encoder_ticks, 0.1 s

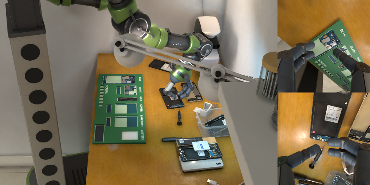R joints -15 15 52 2 -111 1, 415 -128 43, -7 0 -100, 97 22 -7, 13, tips 0 -16 128, 12 15 130, -12 15 130. L joints -6 -28 105 38 -60 117, 276 134 98, -10 -4 -99, 55 -84 -2, 39, tips 0 29 145, 12 -27 147, -12 -28 147. Torso joints 792. Base. Camera -115 -1398 1054, 23 78 -58, 96 -28 0
1882,2218,2636,2070,789,2063,13,0,-16,128,12,15,130,-12,15,130,1976,1724,3248,2481,1368,3379,39,0,29,145,12,-27,147,-12,-28,147,792,0,0,2048

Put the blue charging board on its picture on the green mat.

1878,2220,2628,2068,787,2069,11,0,-14,128,12,14,130,-12,13,130,1995,1720,3257,2475,1370,3396,39,0,29,145,12,-28,147,-12,-28,146,792,0,0,2048
